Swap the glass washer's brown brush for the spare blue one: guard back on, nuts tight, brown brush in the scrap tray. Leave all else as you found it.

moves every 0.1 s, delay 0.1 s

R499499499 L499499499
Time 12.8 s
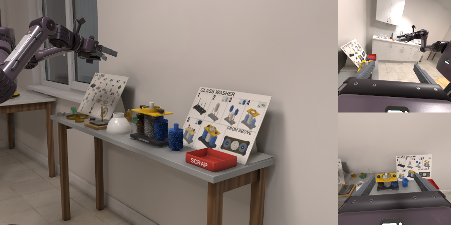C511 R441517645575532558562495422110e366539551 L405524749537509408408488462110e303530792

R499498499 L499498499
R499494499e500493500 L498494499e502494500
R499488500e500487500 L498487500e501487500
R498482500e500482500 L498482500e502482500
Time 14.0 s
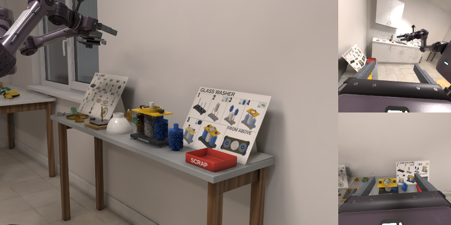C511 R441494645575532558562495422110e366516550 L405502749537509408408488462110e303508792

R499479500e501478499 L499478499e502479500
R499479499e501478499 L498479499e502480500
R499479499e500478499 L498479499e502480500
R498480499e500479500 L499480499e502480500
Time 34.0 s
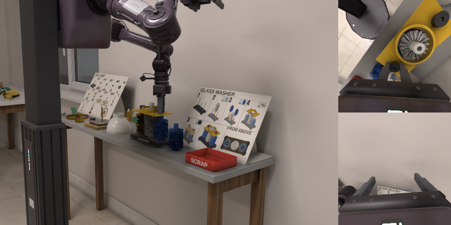C511 R542470645556532576581495442110e495492534 L493584688500600500526500597030e434491725

hold
L499500500
hold
L499495499500504500500e504492499
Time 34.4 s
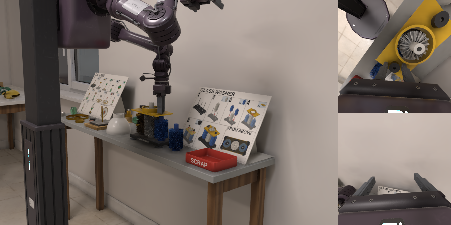C511 R542470645556532576581495442110e495492534 L493584688500600500526500597038e434491725

L499487500500511500500e506481502
L499486500500525499500e508477502
L498493500500541500500
L498497500500550500500
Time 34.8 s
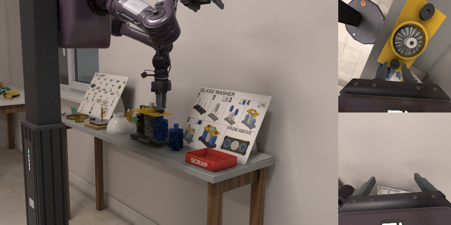C511 R542470645556532576581495442110e495492534 L493580688500600500561500579038e436483725

L499499501500552500500
L499499500500553500500
L499499500500553500500
L499499500500553499500
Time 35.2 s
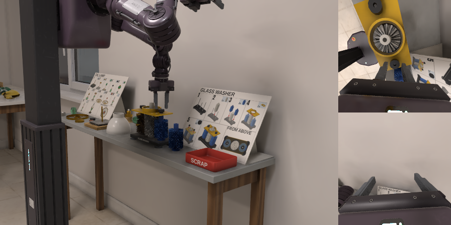C511 R542470645556532576581495442110e495492534 L493580688499600500599501510038e439477724

L498499500500553499500
L498499500500553500500
L499499500500553500500
L499499501500553500500
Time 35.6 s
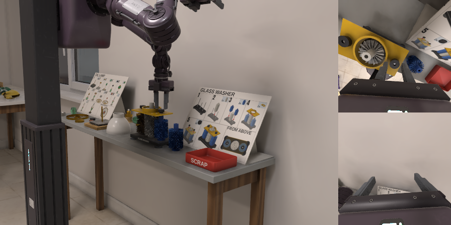C511 R542470645556532576581495442110e495492534 L493580688500600500575500434038e441470723

L499499500500553500500e509483490
L498499500500553500500
L498499500500553500500
L498500500499553500500e504492494
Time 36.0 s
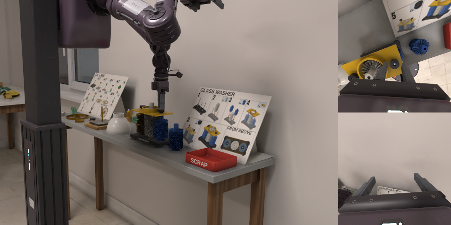C511 R542470645556532576581495442110e495492534 L493580688500600500502500400038e444463719

L499499500499553500500e502497497
L499499501500553500500e502499497
L499499500500552499500e501501498
L499500500500553499500e500503500
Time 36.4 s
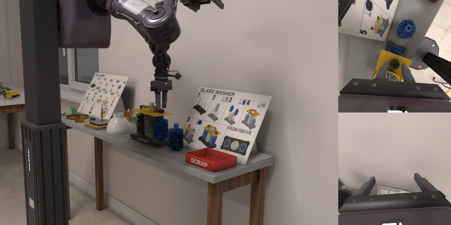C511 R542470645556532576581495442110e495492534 L493580688500600500428500430038e444461718

L498499500500553500500e500502501
L498503500500545500500e501505499
L499511500500531500500
L499513500500517500500e503512496
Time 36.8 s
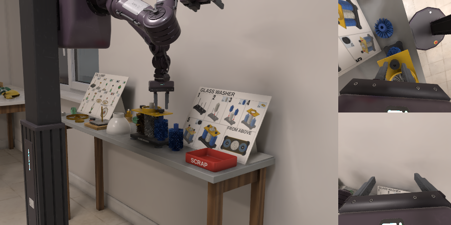C511 R542470645556532576581495442110e495492534 L493583688500600500401500489038e445463717

L499506500500506500500
hold
hold
L498499500500500500480
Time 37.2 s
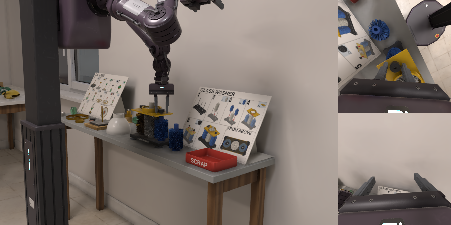C511 R542470645556532576581495442110e496492534 L493584688500600500400500495038e445465717

hold
hold
hold
hold
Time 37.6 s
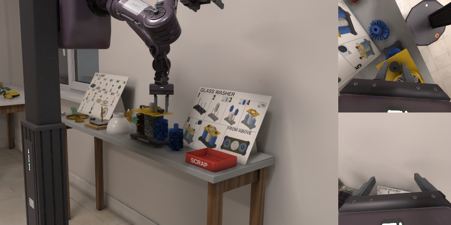C511 R542470645556532576581495442110e496492534 L493584688500600500400500495029e445465717

hold
L499499500500488499500
L499499500500467499500
L499499500500453500500
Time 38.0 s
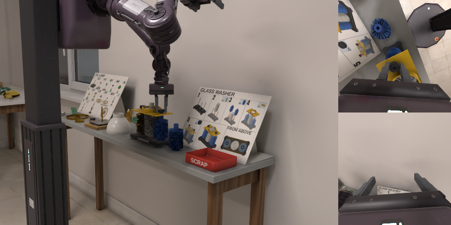C511 R542470645556532576581495442110e496492534 L493584688500600500404500472029e444467719

L499499500500448500500
L498499500500448499500
L498499500500449500500
L498499500500448500500
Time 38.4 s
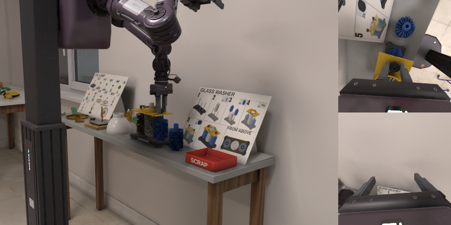C511 R542470645556532576581495442110e496492534 L493584688500600500454500411029e441475723

L498499500500448500500
L498499500500449500500
L498499500500449500500
L498499500500449500500
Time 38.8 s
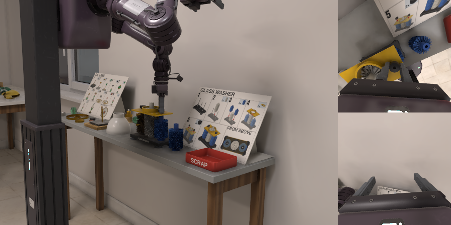C511 R542470645556532576581495442110e496492534 L493584688500600500531500405029e437482725

L498499500500449500500
L498499500500448500500
L498499500500448500500e497512497
L498499499500449500500
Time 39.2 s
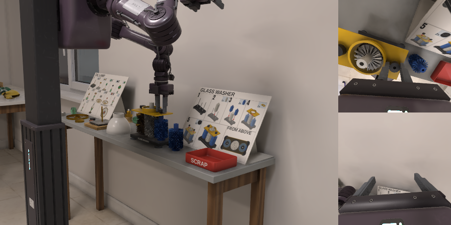C511 R542470645556532576581495442110e495492534 L493584688500600500590500456029e434489725

L498499499500449500500e501503497
L498499499500448500500e503499498
L498499499500448500500e502500498
L498499499500449500500e503498498
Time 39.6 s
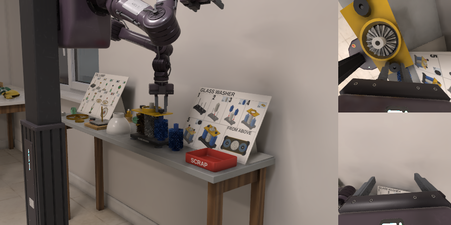C511 R542470645556532576581495442110e495492534 L493584688500600500594500534029e434490725

L498499499500449500500
L498499499500448500500e501502498
L498499500500448500500e502499498
L499499500500460500500e502499498
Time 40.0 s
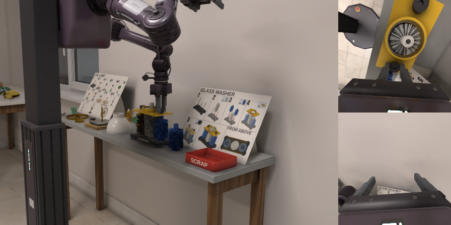C511 R542470645556532576581495442110e495492534 L493584688500600500541500591029e434490725

L499499500500481500500
hold
hold
hold
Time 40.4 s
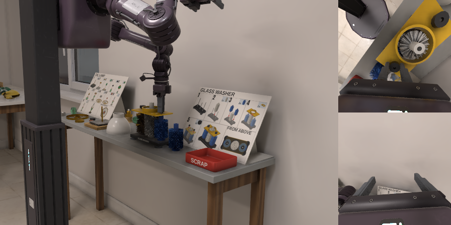C511 R542470645556532576581495442110e495492534 L493584688500600500526500597029e434490725

hold
L499499500500500500510
L499499500500500500509
hold
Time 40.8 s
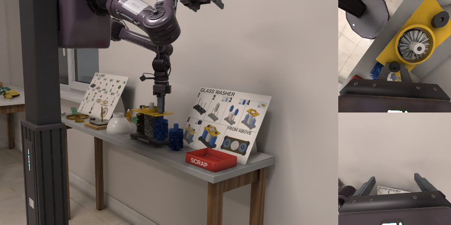C511 R542470645556532576581495442110e495492534 L493584688500600500526500597029e434490725

hold
L498500500
hold
L498495500500504500500
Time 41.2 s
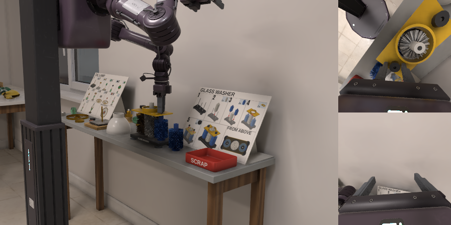C511 R542470645556532576581495442110e495492534 L493584688500600500526500597038e434490725

L498488500500512500500e505483502
L498487501500525500500e508476502
L499493500500540500500e507480500
L499498500500550500500
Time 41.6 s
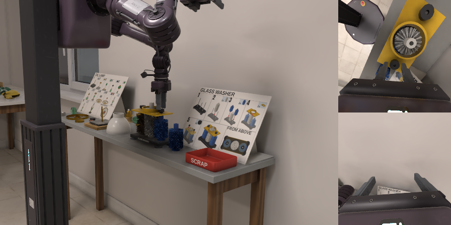C511 R542470645556532576581495442110e495492534 L493580688500600500560500580038e436482726

L499499500500553500500
L499499500500553500500
L498499500500553500500
L498499500500553500500
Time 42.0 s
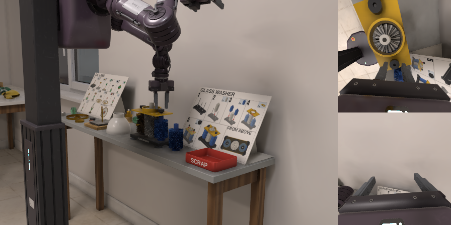C511 R542470645556532576581495442110e495492534 L493580688500600500599500510038e439476725

L499499500500553500500
L499499500500553500500
L499499500500553500500
L499499500500553500500
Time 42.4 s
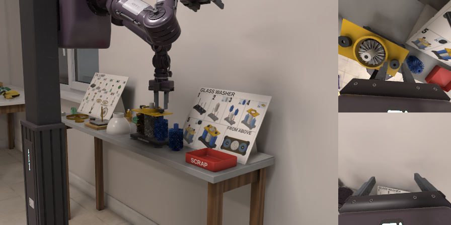C511 R542470645556532576581495442110e495492534 L493580688500600500575500434038e441470722

L498499500499553500500
L498499500499553500500e507483491
L499499500500553499500
L499499501500553499500e504493493
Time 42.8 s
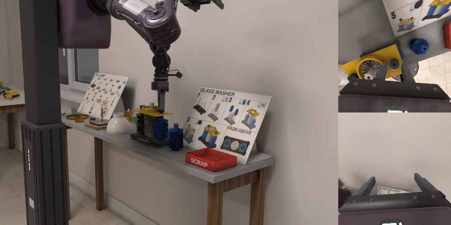C511 R542470645556532576581495442110e496492534 L493580688500600500502500400038e444462719

L498499500500553500500e501500499
L498499500500552500500e501500499
L499500501500553500500e502500497
L499500500500553500500e501502499
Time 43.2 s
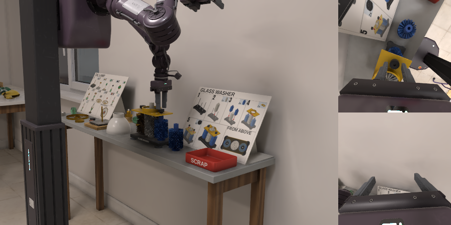C511 R542470645556532576581495442110e495492534 L493580688500600500428500430038e444461718

L499499500500553500500e501501499
L498503500500545500500e501504500
L499510500500531500500e501514498
L498512500500517500500e501515499
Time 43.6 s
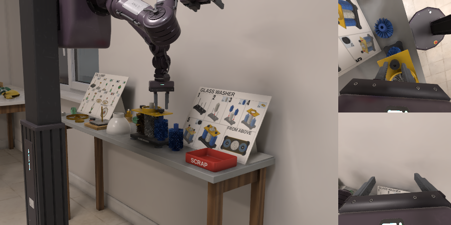C511 R542470645556532576581495442110e495492534 L493582688500600500401500489038e444464718

hold
hold
L499499500500500500500
L499499500500500500480
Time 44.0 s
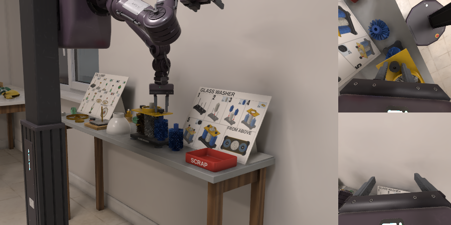C511 R542470645556532576581495442110e495492534 L493584688500600500400500495038e445466718

hold
hold
hold
hold
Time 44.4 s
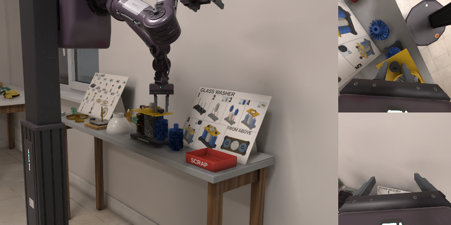C511 R542470645556532576581495442110e495492534 L493584688500600500400500495029e445466718

hold
hold
hold
L499500500500488499500
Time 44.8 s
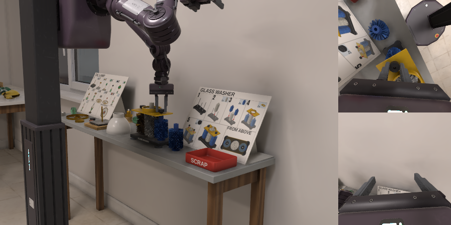C511 R542470645556532576581495442110e495492534 L493584688500600500400500495028e445466718

L499500500500467499500
L499499500500453500500
L499499500500449500500
L499499500500448499500
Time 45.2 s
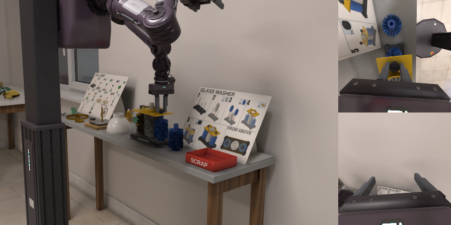C511 R542470645556532576581495442110e495492534 L493584688499600500423500437028e442472721

L499499500500448499500
L499500500500449499500
L498500500500449499500
L498499500500448500500
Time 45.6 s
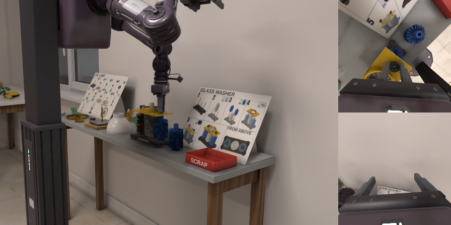C511 R542470645556532576581495442110e495492534 L493584688500600500491500400027e438479724

L498499500500448500500
L498499500500448500500
L498500500500448500500
L498500500500449500500
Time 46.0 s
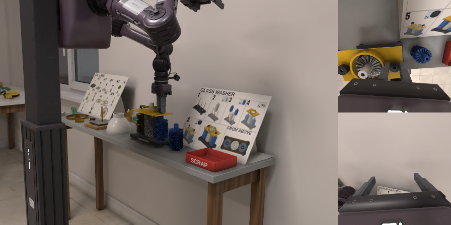C511 R542470645556532576581495442110e495492534 L493584688500600500566500425027e436487725

L498499500500449500500e497511498
L498500500500449500500e499506498
L498500500500448500500e500503498
L498500500500448500500e502499498
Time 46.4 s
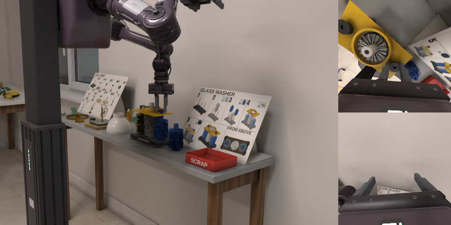C511 R542470645556532576581495442110e495492534 L493584688500600500600500495027e434490725

L498500500500448500500e502500498
L498500500500449500500e502501498
L498500500500449500500e502500498
L498500500500448500500e502500498
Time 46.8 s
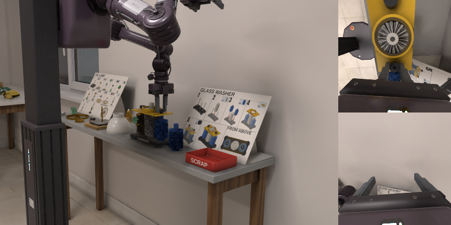C511 R542470645556532576581495442110e495492534 L493584688500600500574500568027e434489725

L498500500500448500500e503498498
L498500500500460500500
L498500500500482500500
hold
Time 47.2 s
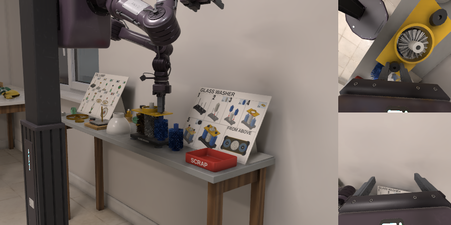C511 R542470645556532576581495442110e495492534 L493584688500600500526500597027e434490725

hold
L498500500500500500511
hold
hold
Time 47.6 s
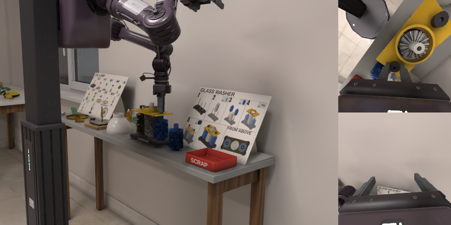C511 R542470645556532576581495442110e495492534 L493584688500600500526500597027e434490725

hold
L499499500
hold
L499498500500501500500
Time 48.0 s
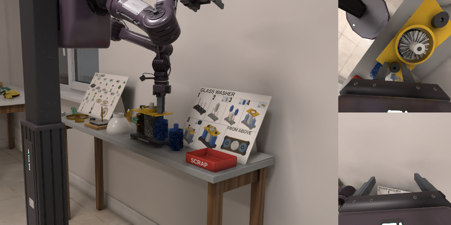C511 R542470645556532576581495442110e495492534 L493584688500600500526500597038e434490725

L499492500500508500500
L499487500500517500500e504487502
L498490500500533500500e506484501
L498496500500547500500e506485499
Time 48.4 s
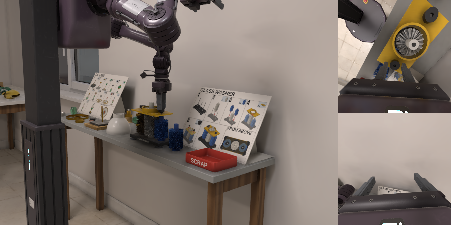C511 R542470645556532576581495442110e495492534 L493580688500600500553500585038e435485726

L499499500500552500500e506486498
L499499500500553500500
L499499500500553500500
L499499500500553500500
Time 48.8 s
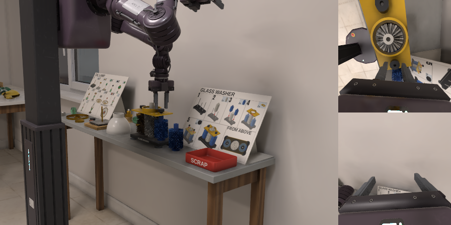C511 R542470645556532576581495442110e495492534 L493580688500600500598500520038e438479725

L498499500500553500500e506483496
L498499500499553500500
L499499500499553500500
L499499500500553499500e508484493
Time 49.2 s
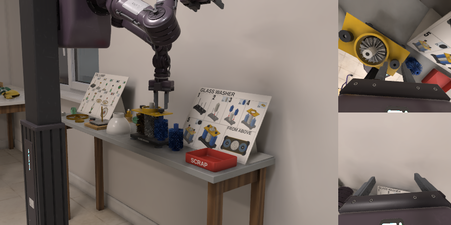C511 R542470645556532576581495442110e495492534 L493580688499600500581500442038e440472723

L499499501500553499500
L499499500500553500500
L498499500500553500500e508483487
L498499500500553500500
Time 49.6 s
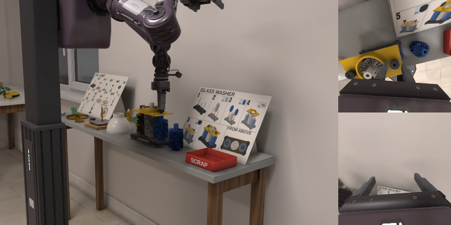C511 R542470645556532576581495442110e495492534 L493580688500600500512500401038e444464719

L499499501500553500500e504493494
L499499500500552500500e501501499
L499500500499552500500e501501499
L498500500499553500500e500502501
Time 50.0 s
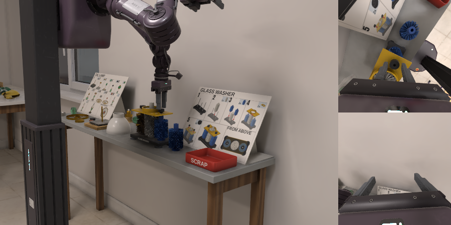C511 R542470645556532576581495442110e495492534 L493580688499600500436500423038e445462718

L499499500500553499500e501501498
L499500500500551499500e501502498
L499506500500538500500e502507498
L498512500500523500500e503513499
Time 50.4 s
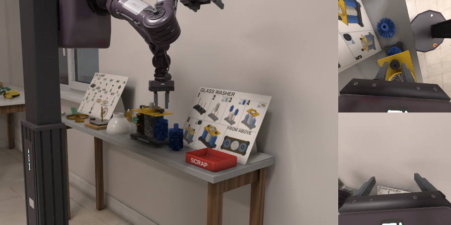C511 R542470645556532576581495442110e495492534 L493581688500600500401500485038e445463718

L498508501500511500500e501511500
L498502501e501505500
hold
L498499499500500500480
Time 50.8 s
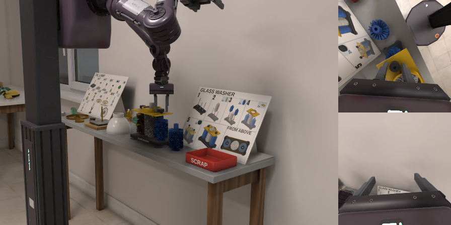C511 R542470645556532576581495442110e496492534 L493584688500600500400500495038e444465718

hold
hold
hold
hold
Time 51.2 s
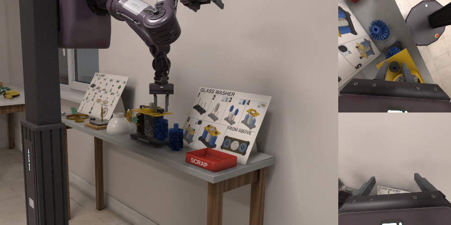C511 R542470645556532576581495442110e496492534 L493584688500600500400500495030e445465718

hold
L499500500500496500500
L499500500500478500500
L499500500500459499500
